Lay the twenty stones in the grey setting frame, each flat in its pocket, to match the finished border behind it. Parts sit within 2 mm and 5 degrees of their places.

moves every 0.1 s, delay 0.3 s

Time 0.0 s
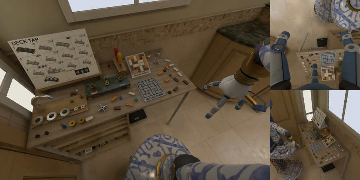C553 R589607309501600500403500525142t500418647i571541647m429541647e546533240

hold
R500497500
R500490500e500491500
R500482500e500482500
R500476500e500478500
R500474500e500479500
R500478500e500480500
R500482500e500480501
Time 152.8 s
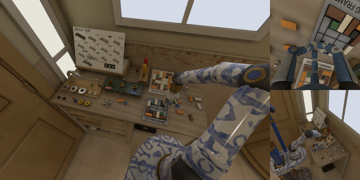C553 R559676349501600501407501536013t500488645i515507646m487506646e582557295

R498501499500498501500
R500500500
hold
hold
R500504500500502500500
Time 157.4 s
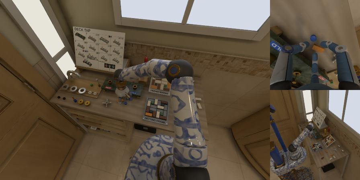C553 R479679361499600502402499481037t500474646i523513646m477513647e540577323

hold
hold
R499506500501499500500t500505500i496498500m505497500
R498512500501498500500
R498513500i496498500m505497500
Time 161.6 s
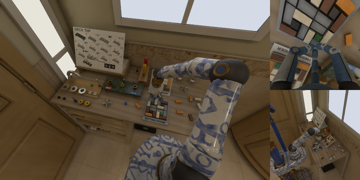C553 R535678363499600501403499523006t500489647i510506647m491505646e572565309

R499500498t500493500i505503500m495503500
R496500495t500487499i510505499m490505499
R493499491500498500500t500483499i514508499m485508499
R491499487500494500500t500482500i516509500m483509500
R489499485500490500500t500482500i517510500m482510500
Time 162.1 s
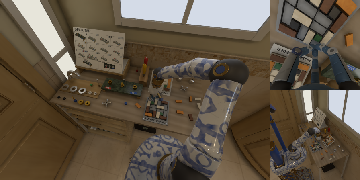C553 R535679362499600502403499523004t500490647i509505647m492505647e572566309

R489500485500486500500
R488500485499483500500
R488500485499482500500m497502500
R488500486500482500500
R487499487500482500500
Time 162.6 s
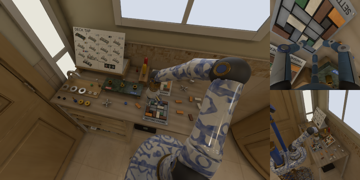C553 R530679355499600502400499506054t500465647i530517647m470517647e570563308

R485499490500482500500
R483500493499482500500
R483500498499482499500
R483500503500482500500
R483500507500482500500
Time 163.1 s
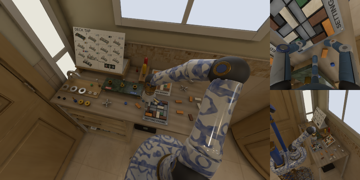C553 R522678349499600501404500473058t500463647i532518647m468518647e569562308

R485500510500482500500e498514512
R486501511500484500500
R487502511500488500500
R491502507500493500500
R496501503
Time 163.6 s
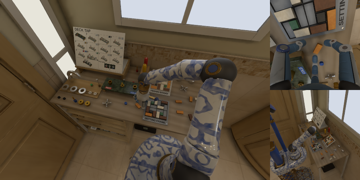C553 R514679352500600500418500442058t500463647i532518647m468518647e566567313

hold
hold
R499506501
R497511502
R498512502
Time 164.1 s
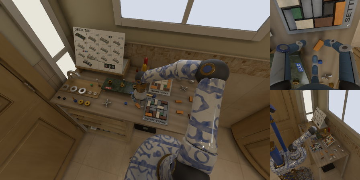C553 R510679354500600500424500435058t500463647i532518647m468518647e565571316

R499510501
R500507500
R500505500
hold
hold
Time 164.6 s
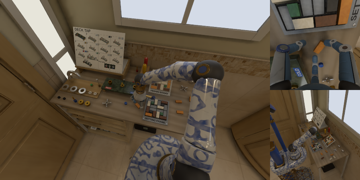C553 R510685355500600500424500435058t500463647i532518647m468518647e563574318

hold
Rt500506500i495497500m505497500
R500500500500499501500t500511500i490495500m510494500
Rt500512500i490494500m510494500
R500500499500500500500t500500499i499500500m501499500
Rt500499499i496498498m504498498
Rt500499499i494498497m506498497
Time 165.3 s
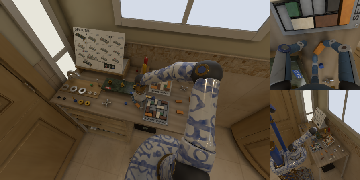C553 R510685355500600500424500435049t500469647i528516647m472516647e563574319

Rt500505499i492496497m509496497
hold
hold
R501500500
R501497500
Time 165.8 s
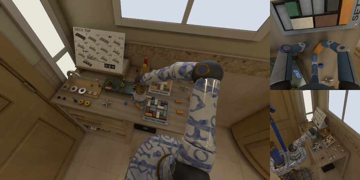C553 R510685355500600500424500435042t500473646i526514646m474513646e563574319

R500494500
R500491500
R500490500
R500493500
hold
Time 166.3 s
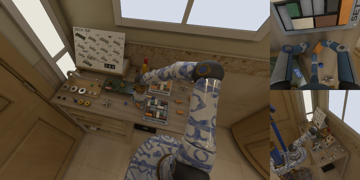C553 R510684355500600500424500435039t500476645i527512646m474512646e564573318

hold
hold
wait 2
R500496500
R501490500500501500500
R508483501500505500500
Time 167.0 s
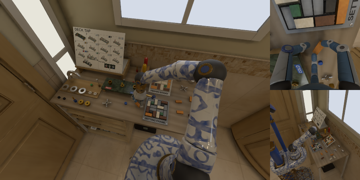C553 R510682355500600500424500435039t500476645i527512646m474512646e564572317

R518480501500511500500
R530483501500518500500
R538489501500523500500e520487481
R543494501500525500500e520490482
R544498501500525500500e518491483
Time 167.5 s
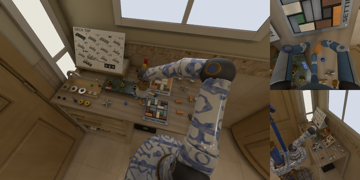C553 R515674355500600500417500444039t500476645i527512646m474512646e566568313

R544501502500525500500e515492485
R543503501500525499500e514495487
R540507501500525499500e512497490
R534511501500524500500
R522513502500520500500
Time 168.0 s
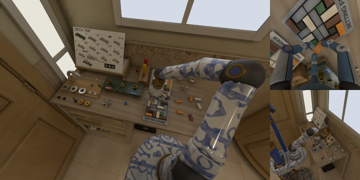C553 R538673356499600501401499487039t500476645i527512646m474512646e576562304

R512512501500514500500
R504507500500507500500
hold
hold
R500500500500500499500
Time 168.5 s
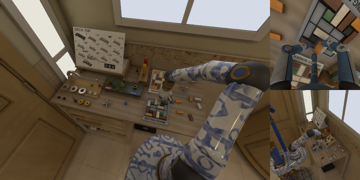C553 R551678356499600501403499522039t500476645i527512646m474512646e580562302

R500500500
hold
hold
hold
hold
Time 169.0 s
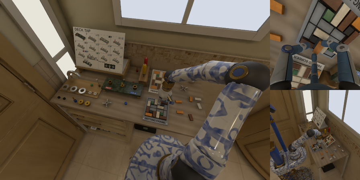C553 R551679356500600501403500523039t500476645i527512646m474512646e579562302

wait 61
R499499500500500497500
R499499500499500494500
R498499500499501492500
R498500500499501491500
R498500499498500491500
R498500500498500492500
R499503500
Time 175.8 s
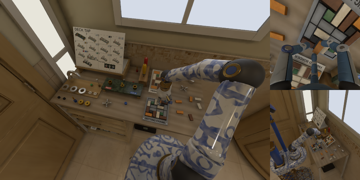C553 R550678356509600500403509524039t500476645i527512646m474512646e575561304

R500506500
R500507500
R500506500
R499505500
R499504500
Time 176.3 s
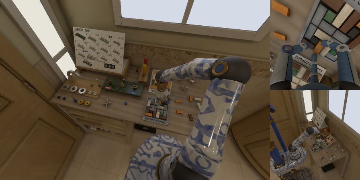C553 R550680356518598498404518523039t500476645i527512646m474512646e569562307

R499503500
hold
hold
R501501500i493500499
hold
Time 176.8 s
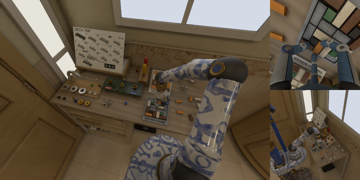C553 R550682356518598498404518524038t500476645i526511645m474511646e569563309

hold
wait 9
Rt500497501i496501500m505501499
R500500500t500493501i500504501m500504500
Rt500491501i503505501m497505500
Rt500493501i503506501m497505500
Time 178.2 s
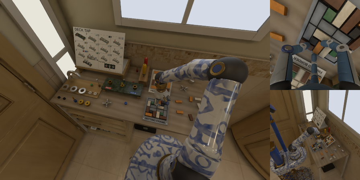C553 R550682356517598498404517524038t500476645i526511645m474511646e569563309

Ri504506501m497503500
Ri504507501
R500500499i505507501
R500498499i505507502
R502495499
